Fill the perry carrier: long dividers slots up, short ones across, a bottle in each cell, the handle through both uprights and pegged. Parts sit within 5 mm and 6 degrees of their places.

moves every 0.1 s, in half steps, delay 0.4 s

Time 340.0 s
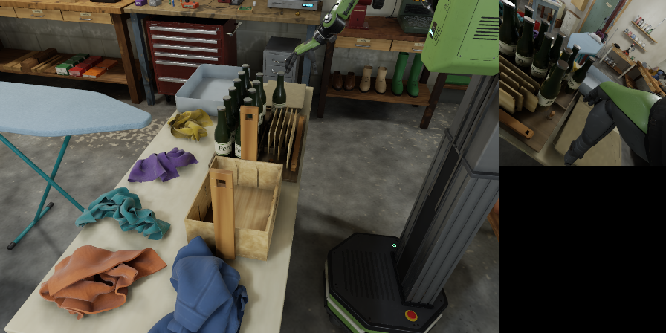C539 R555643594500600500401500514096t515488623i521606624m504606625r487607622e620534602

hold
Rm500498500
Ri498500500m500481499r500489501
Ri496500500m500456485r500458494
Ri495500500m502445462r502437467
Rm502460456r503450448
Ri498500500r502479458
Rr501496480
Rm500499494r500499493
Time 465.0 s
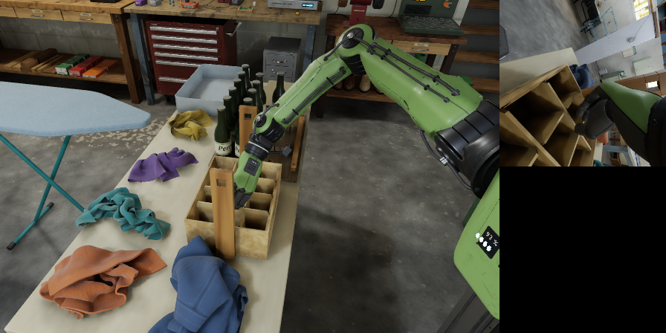C539 R488661416450586504490499401012t515533624i524560625m507560625r490540566e564568446

R504450501e500454500
R503448500e500454500
R504450498e500454500
R504448498e500454500
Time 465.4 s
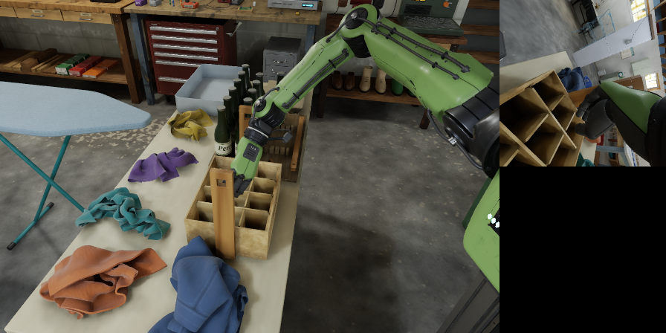C539 R488650416450586503490498400012t515533624i524560625m507560625r490540566e564558446

R504450501e500454500
R504448501e500454500
R506452500e500456500
R506450500e500454500
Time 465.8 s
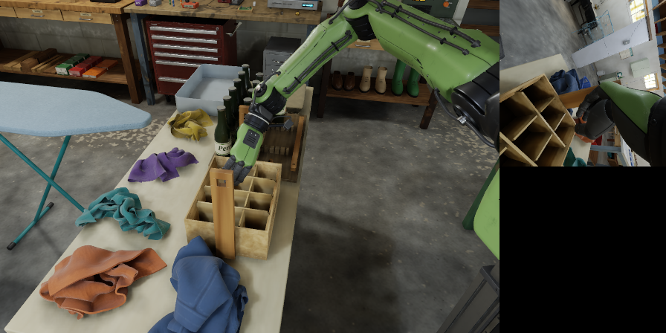C539 R488640416450586503490498400012t515533624i524560625m507560625r490540566e564548446

R506452500e500454500
R503450500e500454500
R503450500e500454500
R503454500e500456500
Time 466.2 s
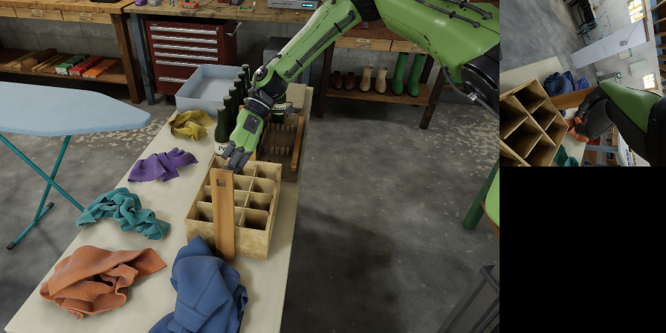C539 R488630416450586503490498400012t515533624i524560625m507560625r490540566e564538446

R503464500e501460501
R503476500e501474501
Re500488500
R500496500
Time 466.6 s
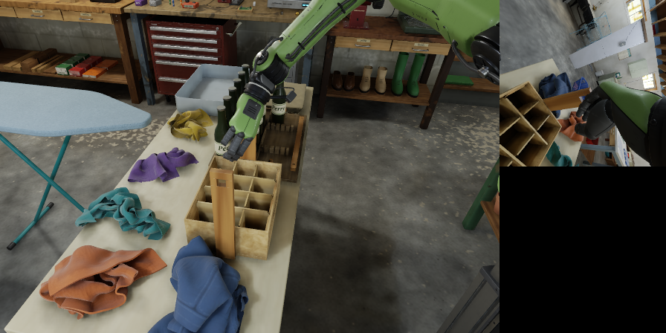C539 R488620416450586503490498400012t515533624i524560625m507560625r490540566e564528446

hold
hold
hold
R496500502497506503500t500494500i500506500m499506500
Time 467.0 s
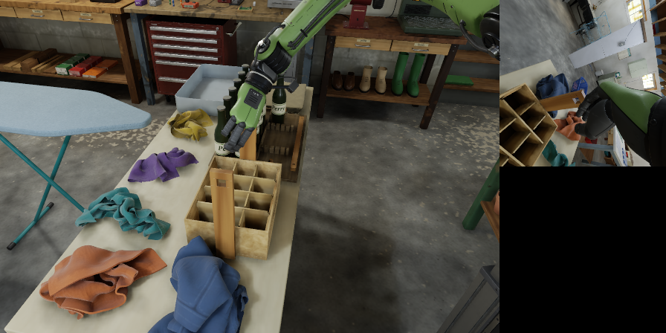C539 R489615416450586504490499401012t515533624i524560625m507560625r490540566e564522446

R493500507495512506500t500486500i500514500m499515500
R491500510492518509500t500486500i500514500
R489498515492524512500t500491500
R487498515491528513500
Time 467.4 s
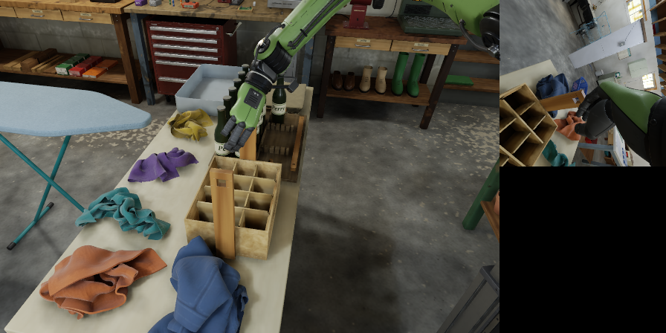C539 R489615416450586504490499401012t515533624i524560625m507560625r490540566e564522446

R485500516489530515500
R482502517487530515500
R481502515487530515500
R480500517487532515500
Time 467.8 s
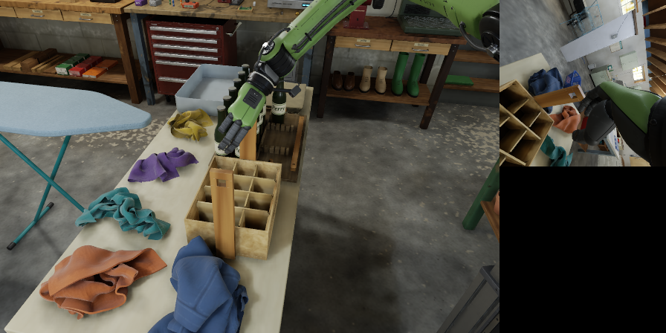C539 R487615419446584507478493403040t515520624i524574625m506574625r490540566e570527449

R478500515487532515500
R478502515485532514500
R477504514486532512500
R474502514486532512500
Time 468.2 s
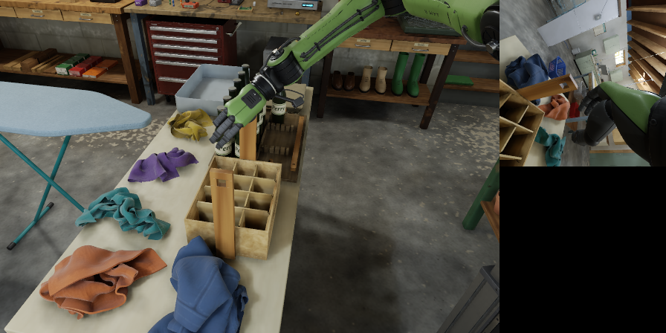C539 R483615422439579512458481411042t515518624i524575625m506575625r490540566e579539451

R471502514486532512500
R471504514486532512500
R471504514486532509500
R468504514486534509500
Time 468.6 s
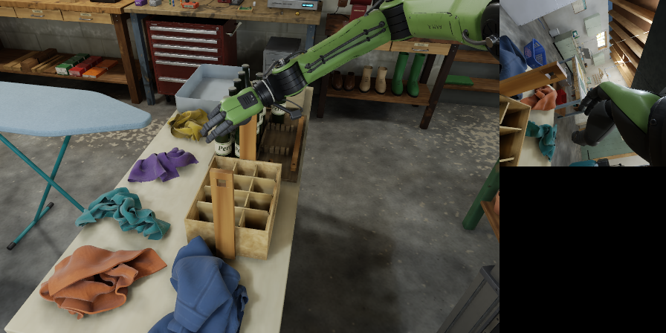C539 R478615426436575519441468426042t515518624i524575625m506575625r490540566e586553449

R464504513488534508500
R461506513486534506500
R458506514486534504500
R454504512487534502500
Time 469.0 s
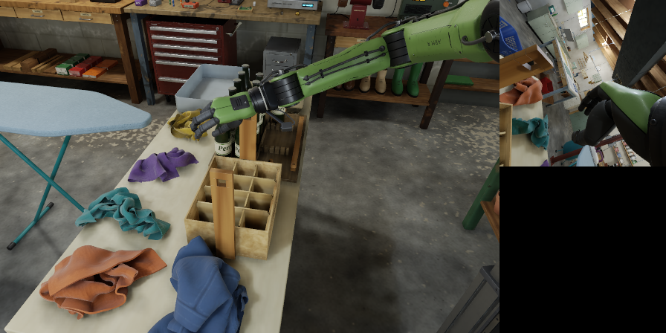C539 R472615429436572526429457445042t515518624i524575625m506575625r490540566e588568444

R451504513489534498500
R448504513488534495500
R447502514488532492500
R447500514487532488500
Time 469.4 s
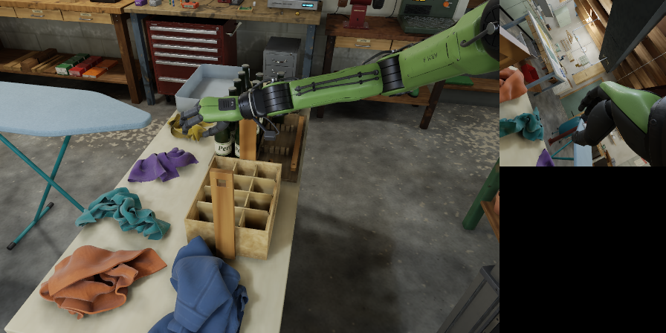C539 R465617433441573534420449469042t515518624i524575625m506575625r490540566e584582436

R448498513488530484500
R450496511489528479500
R454494510489524477500
R458492508489522474500
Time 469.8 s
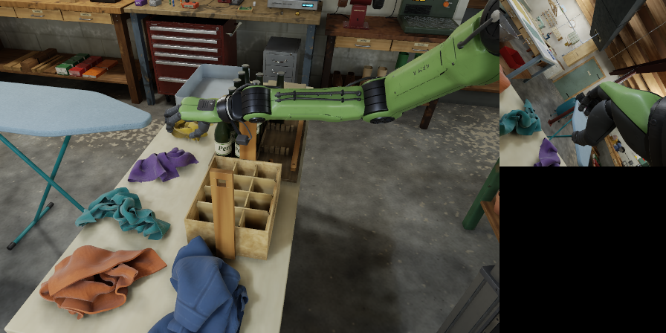C539 R455618436453578540413451494042t515518624i524575625m506575625r490540566e573592424

R464490508487518472500
R472488504489514474500
R479488503489510477500
R489490501492506482500
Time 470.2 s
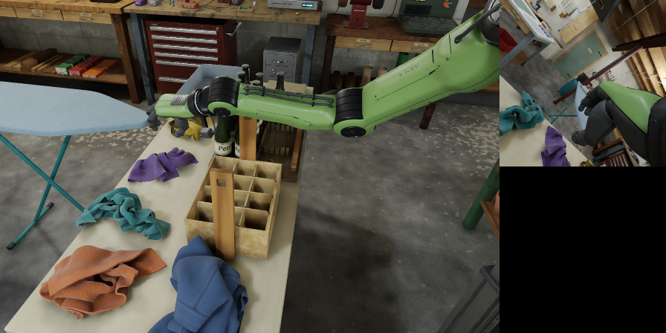C539 R445618437473587541408464516042t515518624i524575625m506575625r490540566e554592412

R493492499494504489500
hold
hold
hold
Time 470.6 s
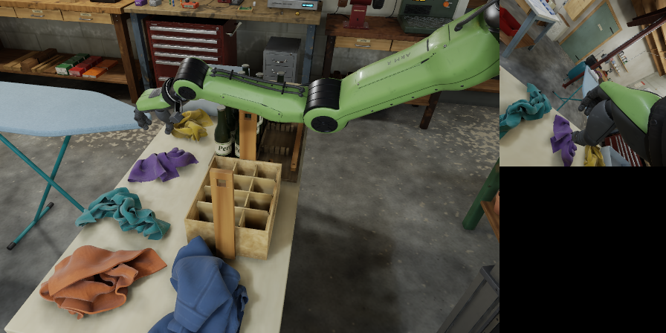C539 R439617438495594535405484528042t515518624i524575625m506575625r490540566e538583404

hold
hold
B500500503
B500500508
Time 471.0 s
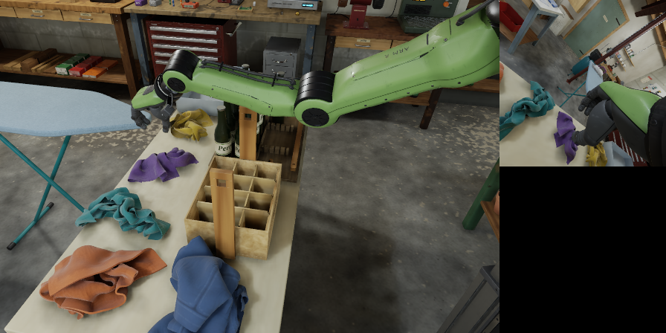C539 R439616438500595532405490530042t515518624i524575625m506575625r490540566e534580403

R500500500 B500500515
B500500522
R497500497 B500500529
B500500535
B500500540
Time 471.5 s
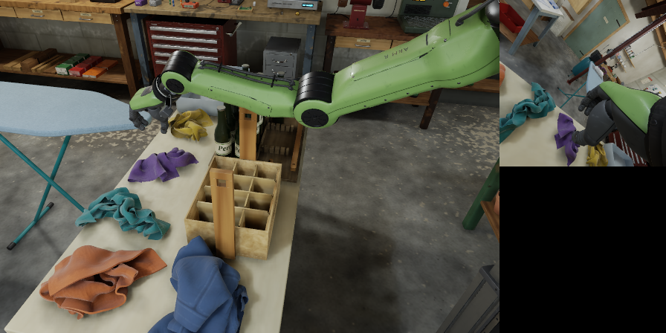C539 R437616435499595532405490529042t515518624i524575625m506575625r490540566e533580402

R501498499 B500500545
R501498499 B500500551
R500500497501498499500 B500500556
B500500561
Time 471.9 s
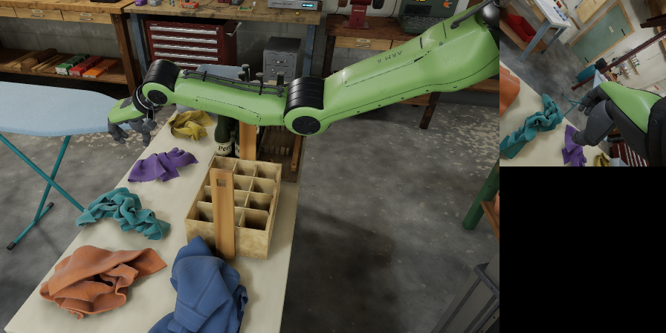C539 R428616419496595532403490520042t515518624i524575625m506575625r490540566e527580395

R500500497500500500500 B500500565
B500500569
R501498499 B500500573
B500500577
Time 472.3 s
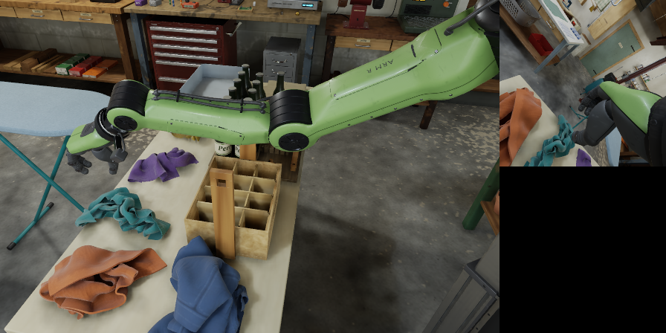C539 R416616389492595531401490504042t515518624i524575625m506575625r490540566e519580381

B500500580
B500500582
B500500584
R501500499 B500500586
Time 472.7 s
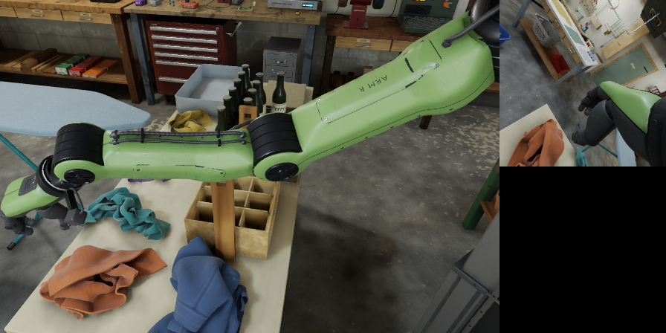C539 R408616346486595529402490484042t515518624i524575625m506575625r490540566e510580361

B500500588
B500500588
R501498499 B500500589
B500500590
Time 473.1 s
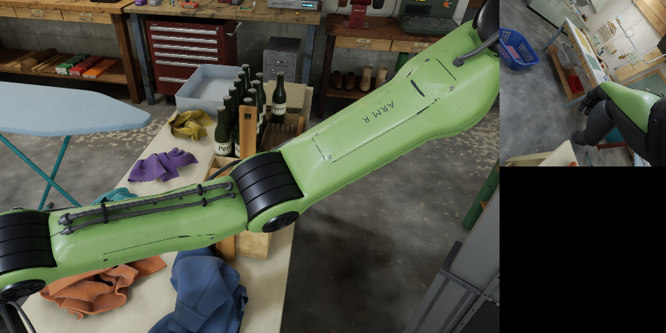C539 R410616295479595524408490461042t515518624i524575625m506575625r490540566e505580334

B500500588
B500500587
B500500585
B500500584
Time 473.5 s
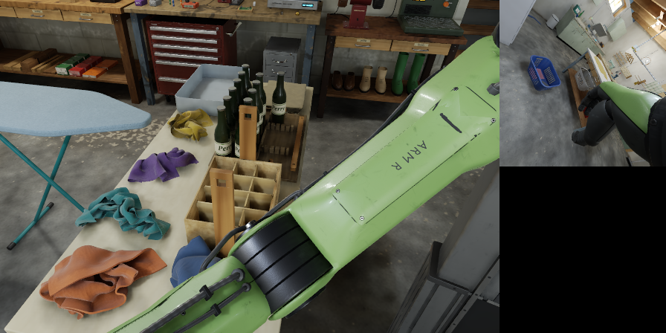C539 R425616243474595518421490439042t515518624i524575625m506575625r490540566e507580305

B500500582
B500500578
B500500575
B500500571
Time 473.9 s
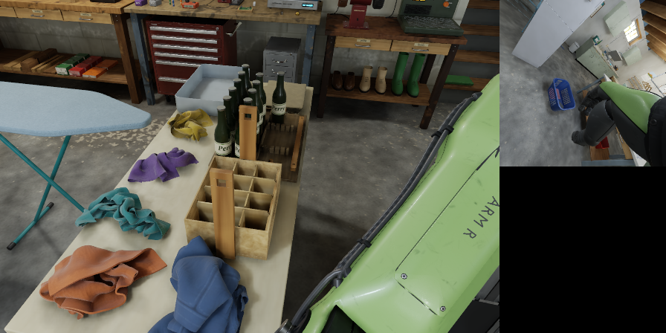C539 R453616197470595511439490421042t515518624i524575625m506575625r490540566e517580278

B500500568
R500500500 B500500563
B500500558
R499500501 B500500553
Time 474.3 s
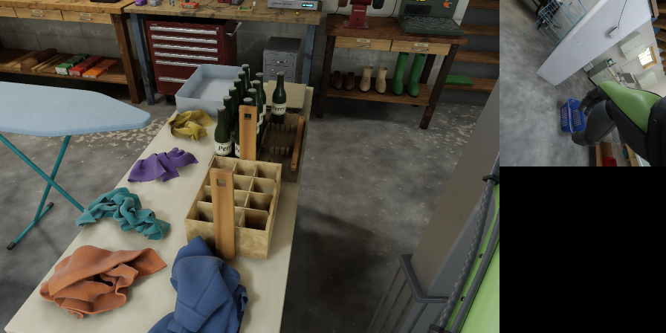C539 R486616164468595504459490410042t515518624i524575625m506575625r490540566e531580256

B500500548
B500500542
B500500536
B500500530
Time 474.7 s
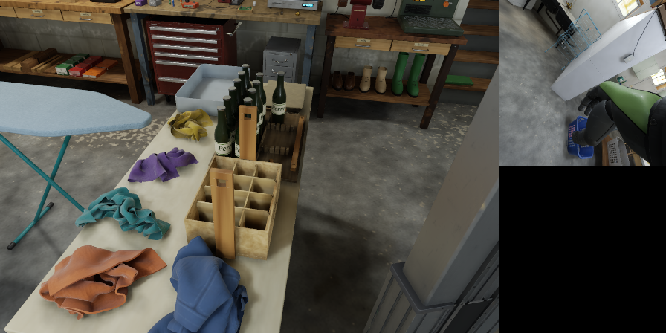C539 R518616143468595498476490404042t515518624i524575625m506575625r490540566e546580241

B500500525
R499500501 B500500518
B500500512
R497500500
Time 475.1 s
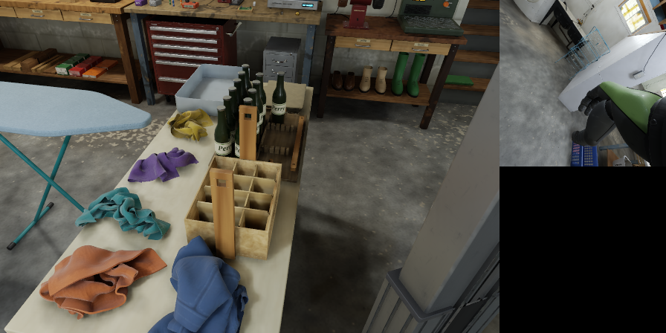C539 R541616132468595495487490401042t515518624i524575625m506575625r490540566e557580233

B499500499
B497500492
B493500484
B490500477
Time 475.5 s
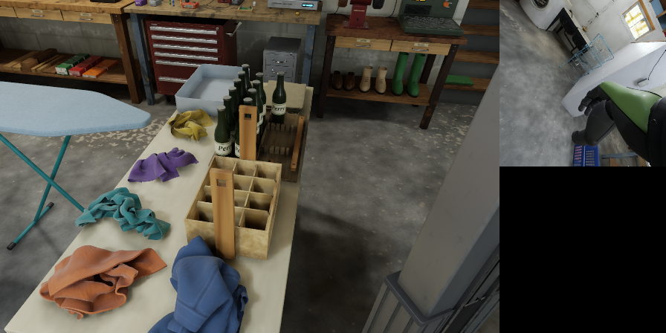C539 R550616129468595493492490401042t515518624i524575625m506575625r490540566e563580230

R496498504 B486500470
B483500464
R497498503500500500500 B481501458
R500498503 B478501452
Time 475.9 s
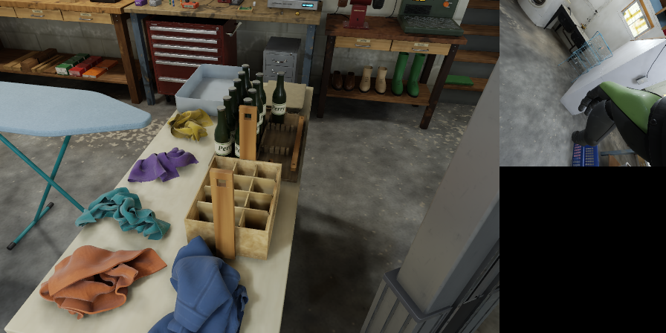C539 R544616132468595494489490401042t515518624i524575625m506575625r490540566e561580232

B475501446
B473501441
R499498504 B471502435
B469502431
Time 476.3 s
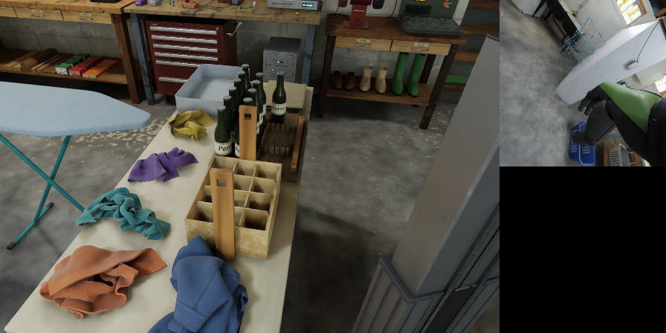C539 R520616149468595498478490403042t515518624i524575625m506575625r490540566e549580244

B466502428
R501498501 B464502424
B463503420
B462503417
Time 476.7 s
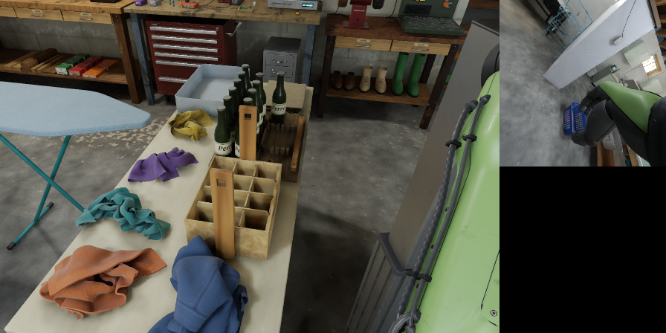C539 R487616180468595504461490408042t515518624i524575625m506575625r490540566e533580268

R500498503 B461503416
B460503415
R501498501 B460504412
B460504412
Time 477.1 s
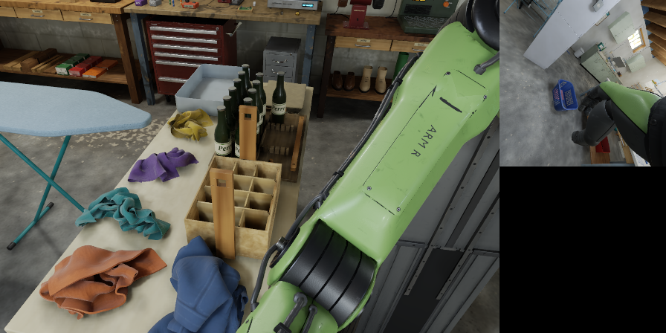C539 R453616228469595511442490419042t515518624i524575625m506575625r490540566e518580302

B460504414
B459504415
B460504415
B461503417
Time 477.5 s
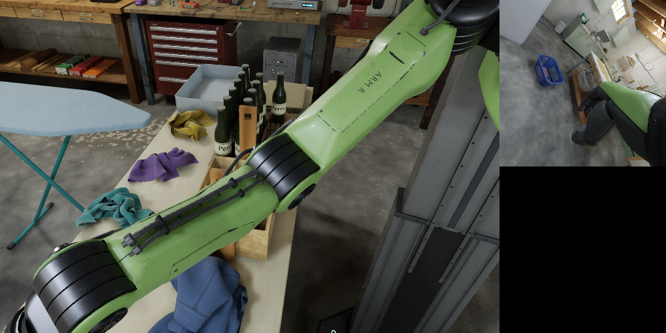C539 R429616290473595518423490437042t515518624i524575625m506575625r490540566e511580344

B462503420
R503498497500500500500 B463503422
B465503424
B467503428
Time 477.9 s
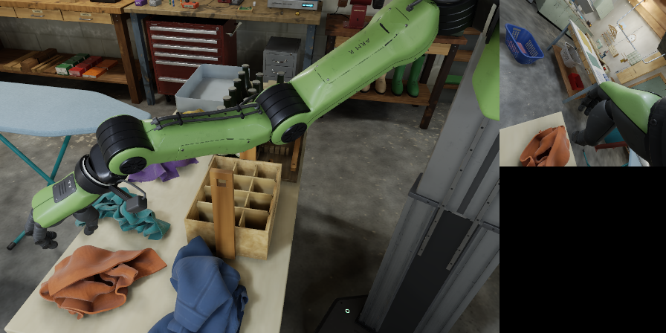C539 R422616355478595524410490458042t515518624i524575625m506575625r490540566e515580388

B469503433
B471502438
R500500497 B473502444
B475502448
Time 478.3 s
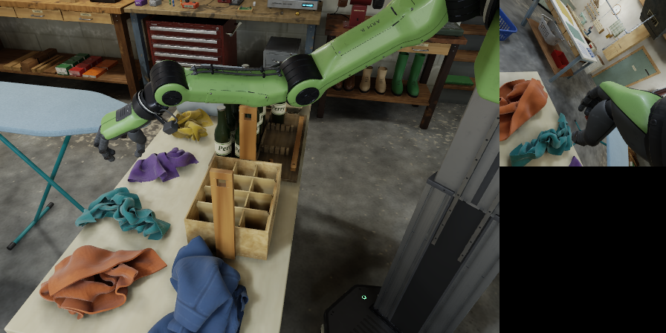C539 R430616414484595528403490480042t515518624i524575625m506575625r490540566e528580425

B478502453
B481502459
R500500497 B484501465
B487501472
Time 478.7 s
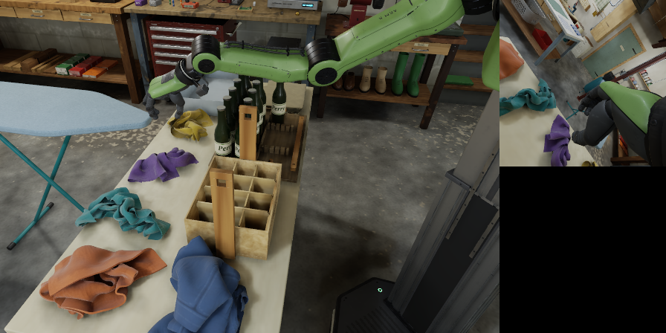C539 R445616458490595531401490498042t515518624i524575625m506575625r490540566e544580452

R498500496 B490501478
B493501483
R498500496 B497501491
R498500496500500500500
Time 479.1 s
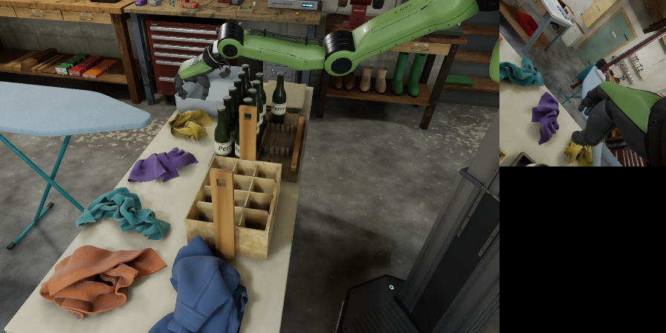C539 R459616484493595532401490509042t515518624i524575625m506575625r490540566e558580468

R497500497
hold
R501500501
hold
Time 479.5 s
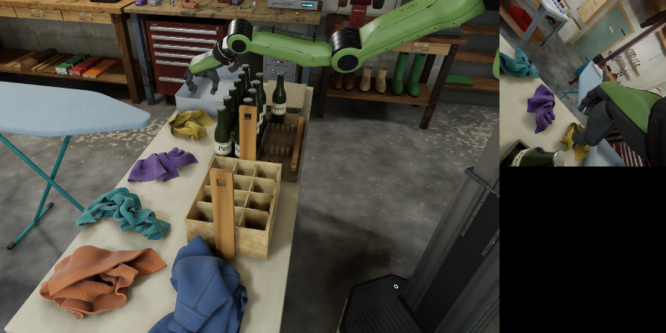C539 R464616491494595532401490513042t515518624i524575625m506575625r490540566e564580474

hold
hold
hold
R507510504499504499500 B500500500
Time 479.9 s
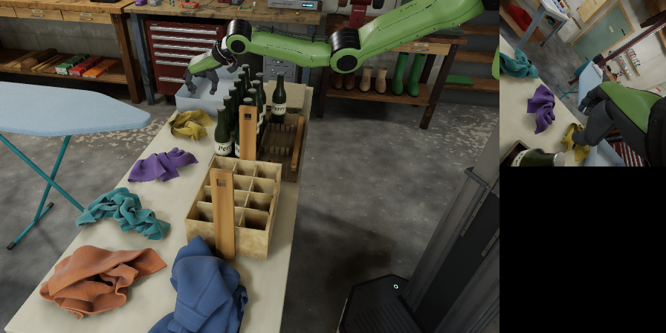C539 R464616492495595532401490513042t515518624i524575625m506575625r490540566e564580474

R518520510496510496500
R529532518493516493500
R535538521493520493500
R535540521493520493500
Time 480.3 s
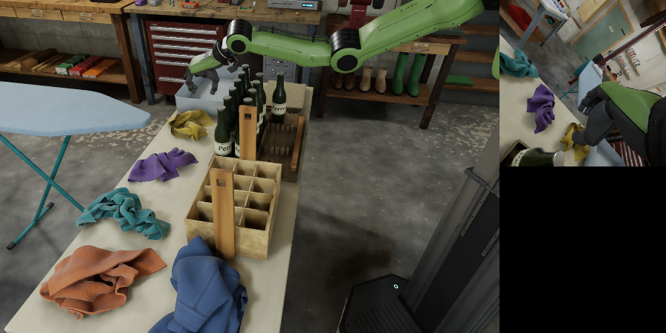C539 R464616492495595532401490513042t515518624i524575625m506575625r490540566e564580474

R534536519493520493500
R528530514494516495500
R520522510497512497500
R513514506499506499500
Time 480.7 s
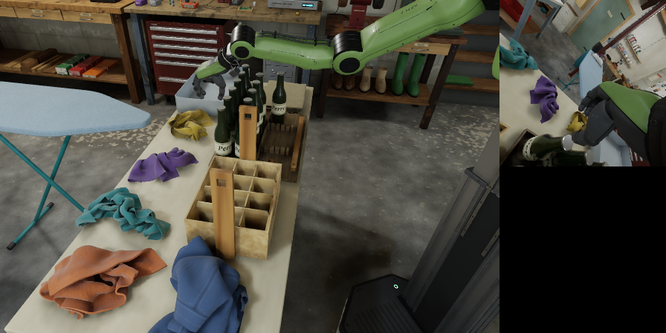C539 R470623496502596527403495525042t515518624i524575625m506575625r490540566e566582476

R507508504499504499500
R504502501
hold
hold
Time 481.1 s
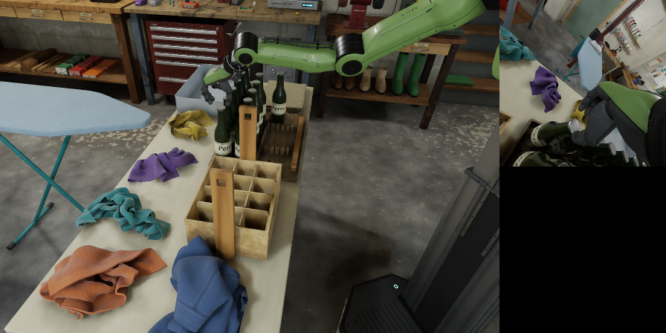C539 R476629498508597523406499535042t515518624i524575625m506575625r490540566e568584478

hold
R500510500
R500522500500498500500
R501536499500496500500
R501540499500494500500
R501538499
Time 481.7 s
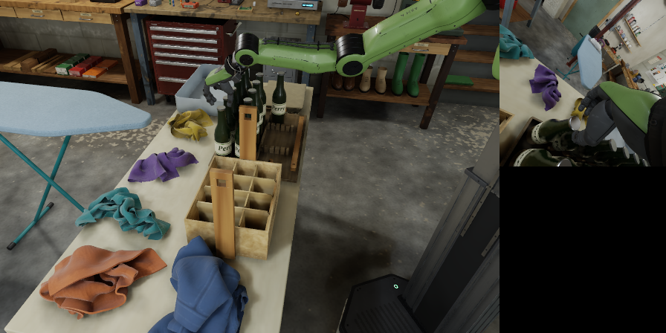C539 R476630499509597523407500537042t515518624i524575625m506575625r490540566e569584478

R500528500500496500500
R500520500
R500512500500498500500
R500506500
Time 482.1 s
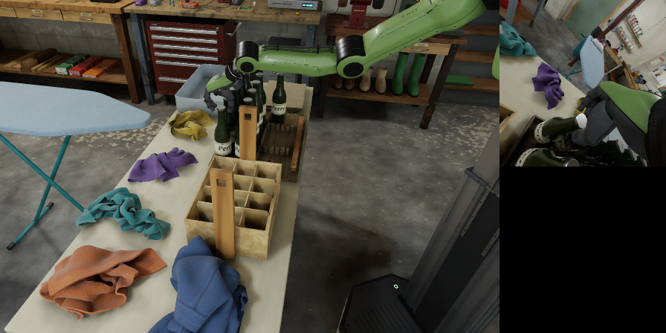C539 R477636499508597523406500534042t515518624i524575625m506575625r490540566e569585477

hold
hold
Rt500505500i500496500m500496500
Rt500506500i500495500m500495500
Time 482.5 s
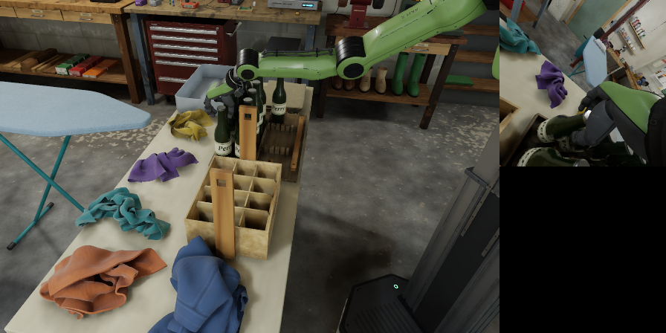C539 R477641499508597523405500532042t515518624i524575625m506575625r490540566e569585476

Rt500506500i500495500m500495500
Rt500505500i500495500m500495500
Rt500504500i500495500m500495500
Rt500504500i500495500m500495500
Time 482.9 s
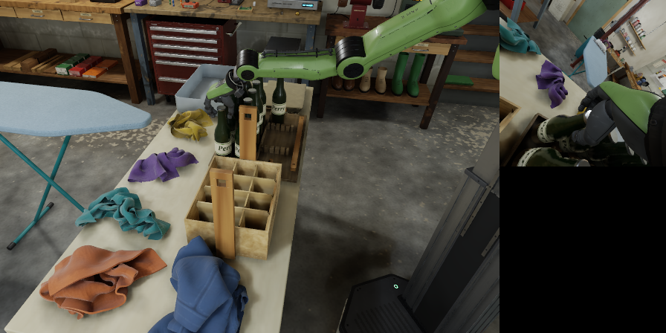C539 R477641499508597523405500532037t515521624i524573625m506573625r490540566e569585476

Rt500499500i500495500m500495500
Ri499500500m500498500
Rt501512497i499495498m500496498r500500499
Rt502526492i498490497m500492496r500500497
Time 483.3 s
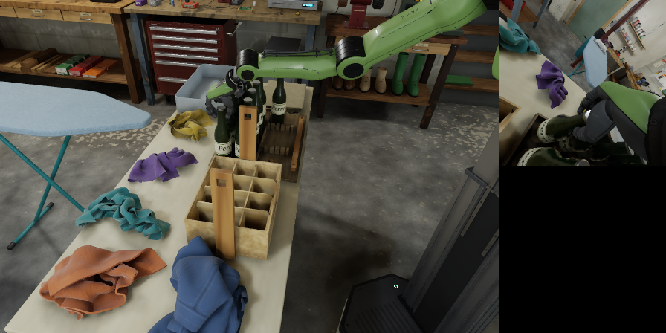C539 R477641499508597523405500532026t515526625i524567625m506567625r490540566e569585476

R501500499t503528490i498487496m500489495
Rr500500497
Ri498486496m500488495r500500497
Rt502525491
Rr500500497
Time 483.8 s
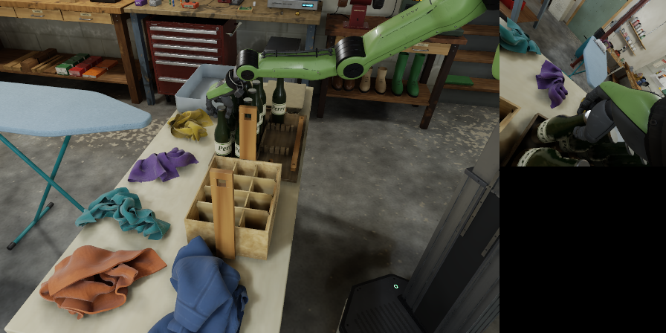C539 R477641499508597523405500532022t515528624i524565625m506564625r490540565e569585476

R500498500
R500490500m499488495r500501497
R499478499500502500500
R497462497t502527490i498485495r500501498
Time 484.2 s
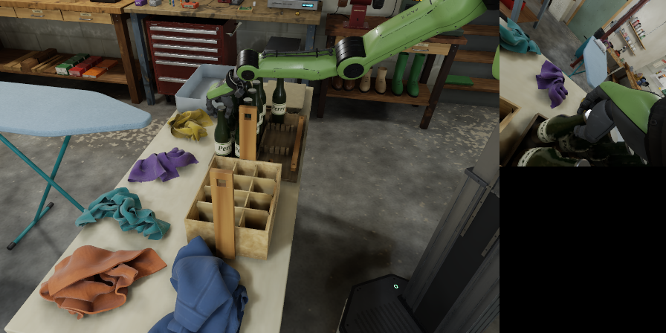C539 R477641499508597523405500532021t515529624i523565625m506564625r490540561e569585476

R497450495501502501500t503529489i498484495m500486494r500501499
R495440485503498500500
R490436472503492500500r500501499
R483432456504484498500r499501499
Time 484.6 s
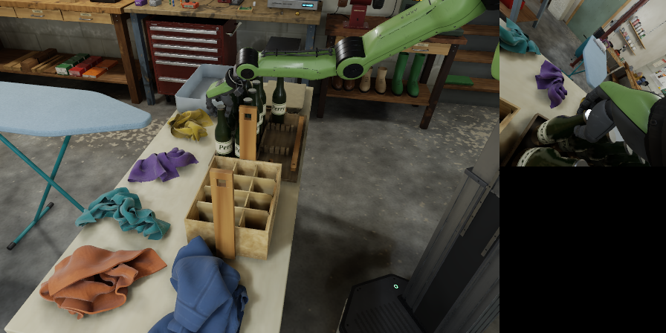C539 R476640499509597523406501533021t515529624i524566626m506564625r490541557e569586477

R480430442505478497500
R478428432505474497500
R479432422504472498500
R484444413504470498500
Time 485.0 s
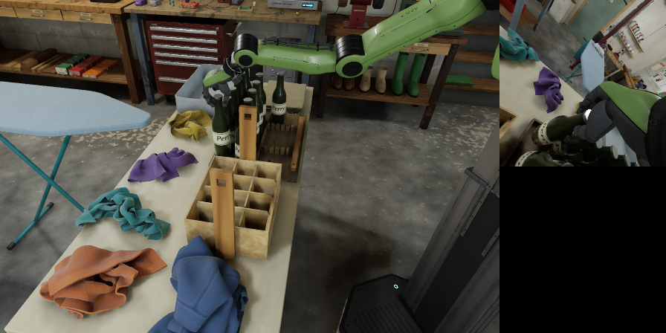C539 R475628495507597525405500530021t515529624i524565626m507564625r490542556e569584477

R488458406503472497500
R490470403500474497500
R492482398497474497500
R494490396497474497500
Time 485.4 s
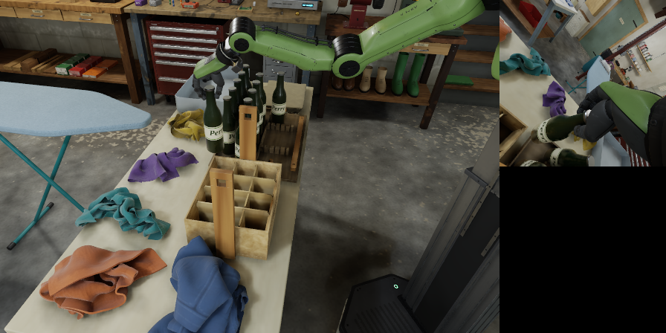C539 R470615481504595530401500511021t515529624i524565626m507564625r489543556e565582471

R497496395497476497500
R500498398496476499500
R501500397496476499500
R504500396496476499500
